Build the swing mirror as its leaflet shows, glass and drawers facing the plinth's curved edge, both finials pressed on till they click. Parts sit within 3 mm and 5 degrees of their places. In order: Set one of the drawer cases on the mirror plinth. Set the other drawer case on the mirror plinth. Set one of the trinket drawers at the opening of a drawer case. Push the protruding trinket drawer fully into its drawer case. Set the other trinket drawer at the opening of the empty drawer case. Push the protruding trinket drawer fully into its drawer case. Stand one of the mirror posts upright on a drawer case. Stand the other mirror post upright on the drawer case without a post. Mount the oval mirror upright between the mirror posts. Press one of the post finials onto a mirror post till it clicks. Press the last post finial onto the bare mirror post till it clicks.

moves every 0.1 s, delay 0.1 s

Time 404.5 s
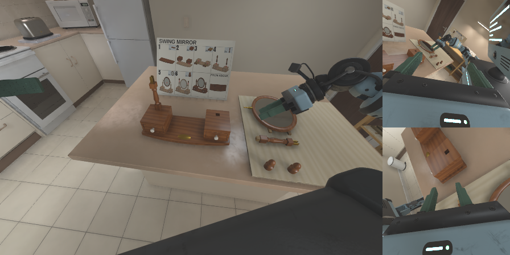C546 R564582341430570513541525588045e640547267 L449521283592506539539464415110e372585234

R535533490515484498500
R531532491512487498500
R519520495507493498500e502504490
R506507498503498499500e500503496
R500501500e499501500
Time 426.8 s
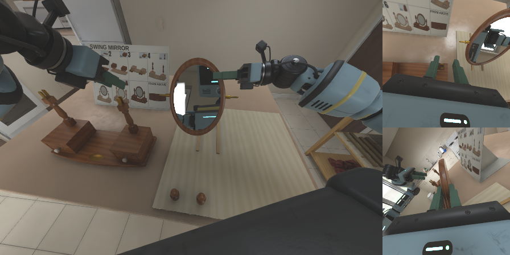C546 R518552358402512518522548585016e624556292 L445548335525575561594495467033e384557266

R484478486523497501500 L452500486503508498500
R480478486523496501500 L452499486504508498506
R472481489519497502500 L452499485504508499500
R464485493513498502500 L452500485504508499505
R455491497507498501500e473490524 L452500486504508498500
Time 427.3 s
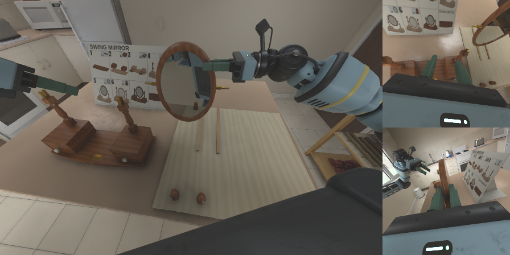C546 R509542352402507517517510598016e620556296 L421547328536570562589495454044e369563246

R449494501e467486527 L452500486504508498506
R447496502e463487526 L451499486504508498500
R447497503e461487524 L452500485504508498505
R447496503e458486522 L453502485504507498500
R447497503e457487519 L454507486504507498500
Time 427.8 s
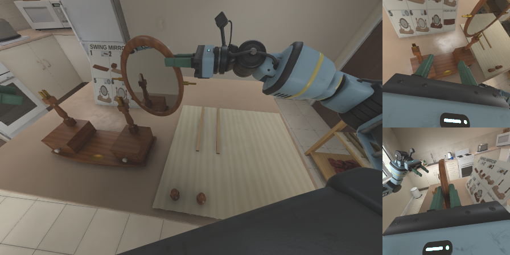C546 R480538352401505515515501599016e602549310 L392547319548563561580497439060e363564229

R446495503e455486516 L456510486504506499500
R446497503e451489514 L458516487503505499500
R447497503e449493511 L460518488503504499500
R448496503e450494507 L464518489502503499500
R450497500e451495504 L478512493
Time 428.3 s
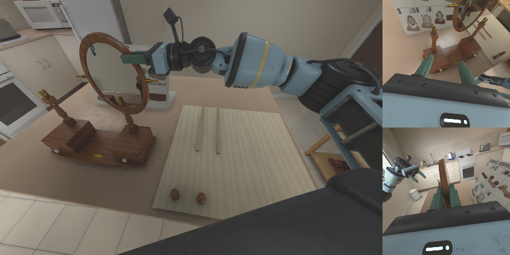C546 R453537353401505515515501599016e576541318 L370552312556558559573499432060e361565220

R455498496e456495501 L492504497
R470498485e474485498 L500500499500500501500
R486499474e492472496
R495501468499500501500e498463493
R497503469499500500500e498465492 L501499500
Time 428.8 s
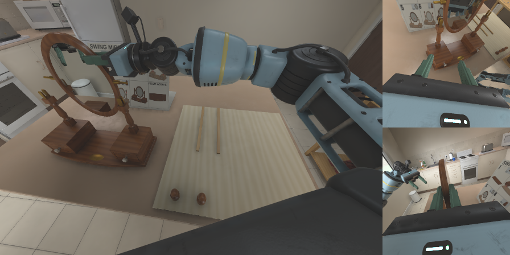C546 R431535348401504515515501599016e559533318 L362557310557557559572500430060e361566219

R497505471e498470492
R498510482e497487497
R500506497e499500500
Re500503501
Re501503501
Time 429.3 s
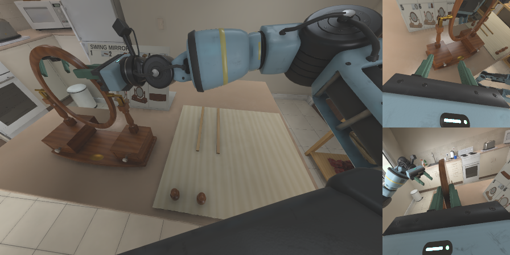C546 R429539338401505515515502599016e557522316 L362557310557557559572500430060e361566219

Re501503501
R500499499e501502501
Re501502501
R500499500501500501500e501502501
Re501502501
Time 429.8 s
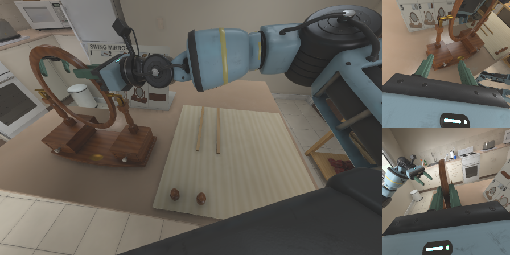C546 R429539338401505515516502599016e557522315 L362556310557557559572500430060e360566219

Re501502501
Re501502501
Re501502501
R500498499e501502501
Re500502501
hold
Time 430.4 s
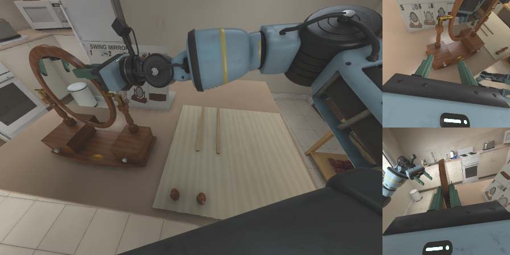C546 R429539338401506515516501599016e557522315 L362556310557557559572500430060e360566219

hold
R499501502501501503500e499504501
R498502504502502503500e498507502
R498502503501501502500
hold
hold
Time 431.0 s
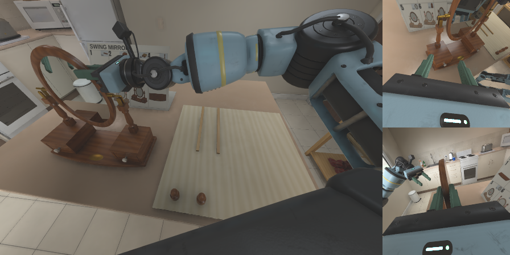C546 R428540339402504517517500599016e557523316 L362556310557557559572500430060e361565219

hold
R501502499
R501506499
R501507499
R501506499
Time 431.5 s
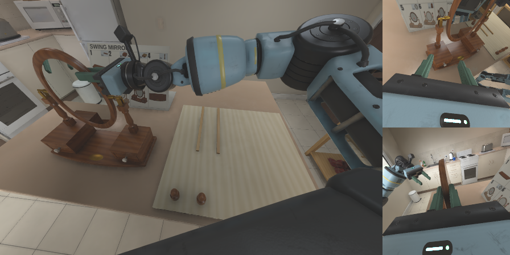C546 R429541339402504517517500599016e557525316 L362556310557557559572500430060e360565219

R500507499
R500507500
R500507500
R500506500
R500503499
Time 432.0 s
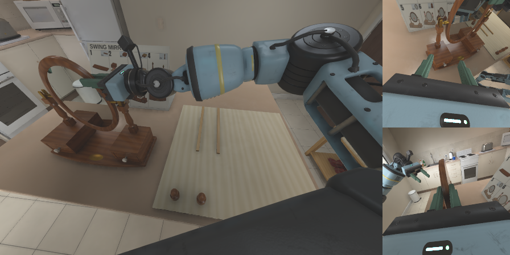C546 R429546339402504517517500599016e557528317 L362556310557557559572500430060e360565219

hold
hold
hold
R500500500500500500524
hold
hold
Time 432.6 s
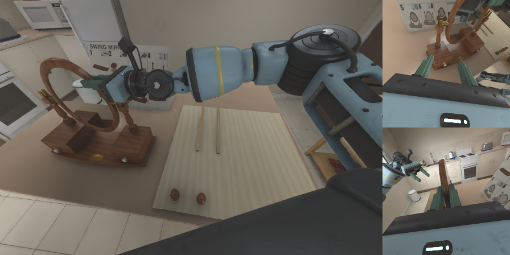C546 R429547339402504517517500599016e556528317 L362556310557557559572500430060e360565219

hold
hold
hold
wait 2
R500501500
hold
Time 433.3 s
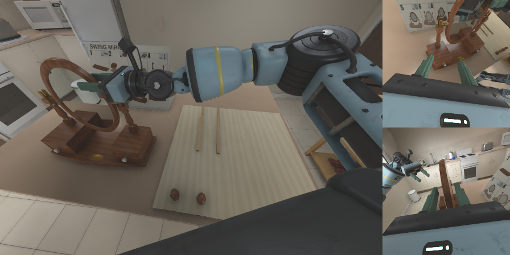C546 R429546339402504517517500599040e556528317 L362556310557557559572500430060e360565219

hold
hold
R516495498
R531489495
R536486491
R532489484
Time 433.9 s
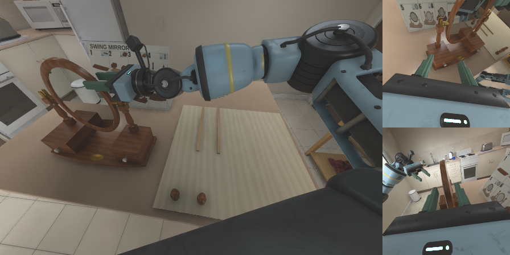C546 R435545338402504517517500598040e563525317 L362556310557557559572500430060e361565219

R524494472
R516498464
R508500475
hold
R500501500
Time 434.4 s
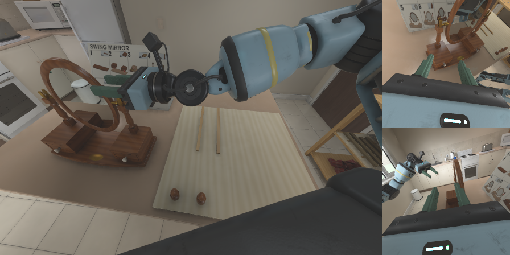C546 R447541325402503517517500598040e573514312 L362556310557557559572500430060e360566219

hold
hold
R500499499 B499502499
B498505496
B497509493
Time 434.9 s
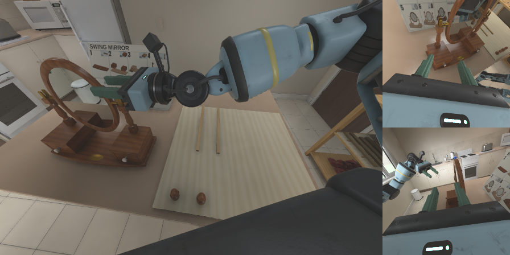C546 R447541324402503517517500599040e573514312 L362556310557557559572500430060e360565219

B495514490
B494517488
B493520485
B492523483
B491527481
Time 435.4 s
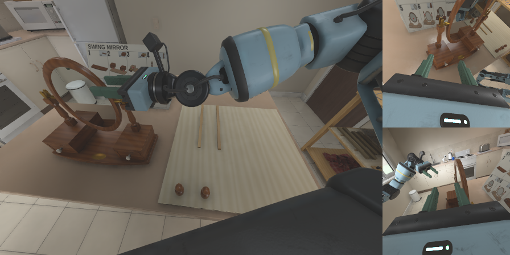C546 R447541324402503517517500599040e573514311 L362556310557557559572500430060e359565219

B490529479
B489532477
B488534475
B488535474
B488536473
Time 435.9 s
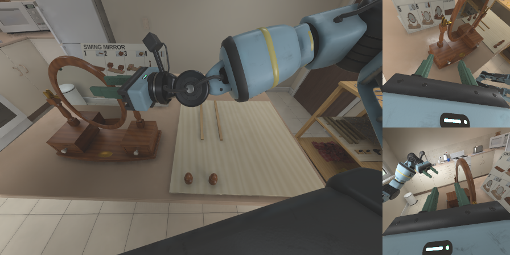C546 R447541324402503517517500599040e573514312 L362556310557557559572500430060e360565219

B487538473
B487539472
B487539472
B487538472
B487537473
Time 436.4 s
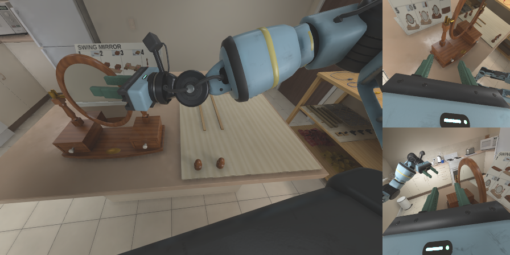C546 R447541324402503517517500599040e573514312 L362556310557557559572500430060e360565219

B487537473
B488536474
B488534475
B489532477
B490529478
